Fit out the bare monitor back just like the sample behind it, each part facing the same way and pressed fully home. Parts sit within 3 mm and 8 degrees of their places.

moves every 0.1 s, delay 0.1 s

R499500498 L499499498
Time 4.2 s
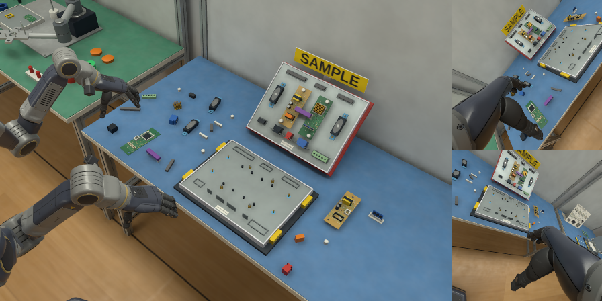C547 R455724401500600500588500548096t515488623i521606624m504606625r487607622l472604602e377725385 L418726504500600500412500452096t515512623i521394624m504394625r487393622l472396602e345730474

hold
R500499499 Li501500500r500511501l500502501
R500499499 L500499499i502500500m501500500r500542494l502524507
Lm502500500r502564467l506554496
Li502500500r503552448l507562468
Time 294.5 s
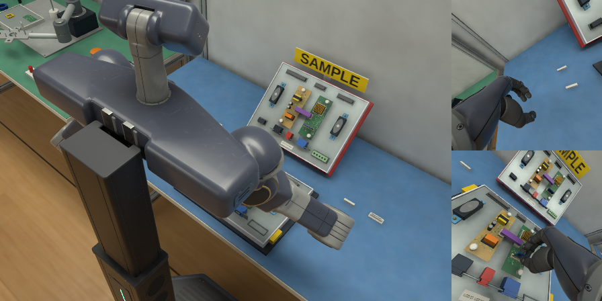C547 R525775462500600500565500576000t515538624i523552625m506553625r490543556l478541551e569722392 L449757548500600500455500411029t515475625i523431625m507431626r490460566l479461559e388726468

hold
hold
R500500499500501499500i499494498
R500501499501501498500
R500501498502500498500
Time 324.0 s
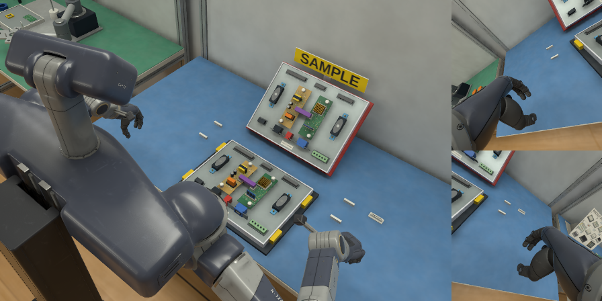C547 R577757388500600500576500564040t515520624i524574625m506574625r490540566l479539559e538682298 L419758511500600500456500410039t515481625i524426626m506426625r490460566l479461559e347712438

B452500500
B461500501
B471500501
L502501502 B482500500
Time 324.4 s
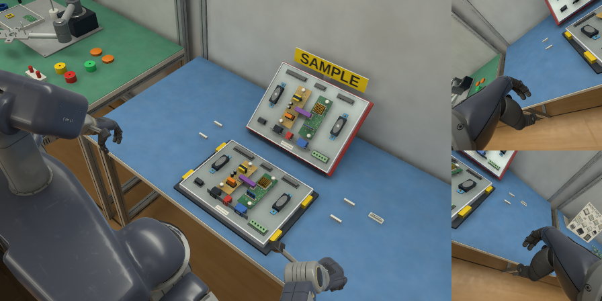C547 R563757370500600500576500565040t515520624i524574625m506574625r490540566l479539559e525682281 L405757493501600500456501410039t515481625i524426626m506426625r490460566l479461559e333712420

hold
hold
B500500500
hold
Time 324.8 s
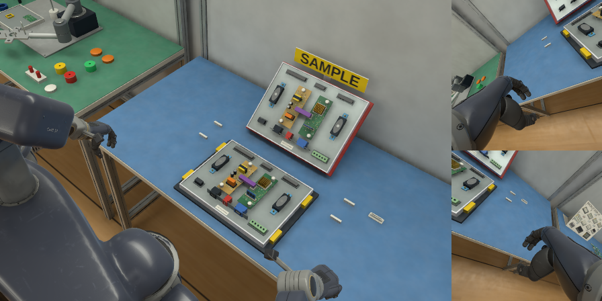C547 R560757367500600500576500565040t515520624i524574625m506574625r490540566l479539559e522682277 L403758490501600500456501410039t515481625i524426626m506426625r490460566l479461559e330712417

hold
hold
hold
hold
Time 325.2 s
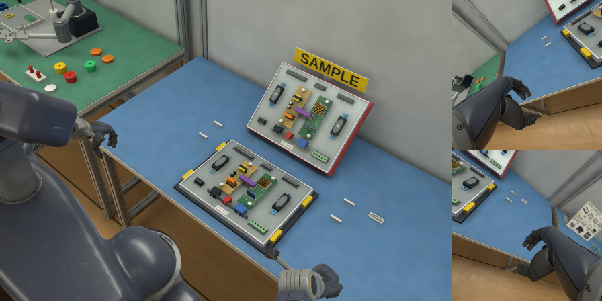C547 R560757367500600500576500565040t515520624i524574625m506574625r490540566l479539559e522682277 L403758490500600500456500410039t515481625i524426626m506426625r490460566l479461559e330712417

hold
hold
hold
hold
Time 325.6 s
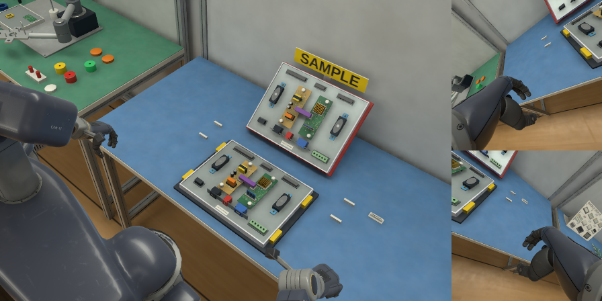C547 R561758367500600500576500565040t515520624i524574625m506574625r490540566l479539559e522682277 L403758490500600500456500410039t515481625i524426626m506426625r490460566l479461559e330712417

hold
hold
hold
hold
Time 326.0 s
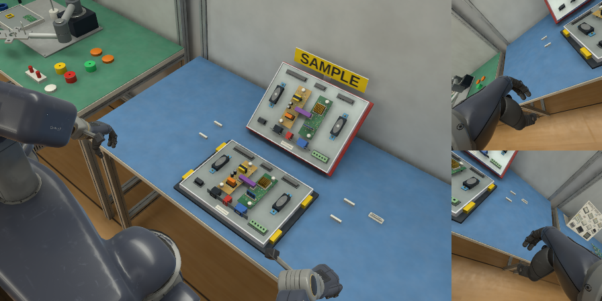C547 R561757367500600500576500565040t515520624i524574625m506574625r490540566l479539559e522682277 L403758490500600500456500410039t515481625i524426626m506426625r490460566l479461559e330712417

done
